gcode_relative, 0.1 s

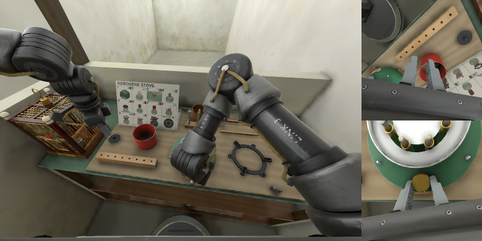R 376 -55 90, 42 2 -91, 5 -100 1, 33. L 438 291 284, 0 0 -100, 87 49 -1, 20. Base. Head 0 45. Camera 131 1 650, 71 0 -71, 0 -100 0

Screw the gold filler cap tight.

T1 G91 G1 X0.4 Y0.9 Z0.0 A-0.1 B0.0 C-11.3 S0.8
